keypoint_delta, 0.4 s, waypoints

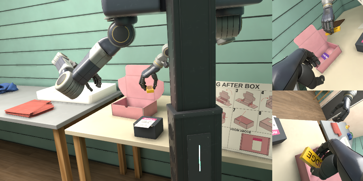R 47 332 1312, -1 97 25, -100 0 -4, 35, tips 15 20 124, 20 70 126, 4 70 126, -12 65 122, -28 67 110. L -256 297 1287, 23 97 9, -78 24 -58, 35, tips 15 -22 124, 21 -72 125, 4 -72 125, -12 -72 121, -27 -74 109. Base. Camera 532, -2 25 97, 100 8 0

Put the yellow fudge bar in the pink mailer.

R407547591508501475545501512t500511498i500494499m500496499r500499500l500500500 L500500500497501497504499503t500500500i500500500m500500500r500500500l500500500 B500500500
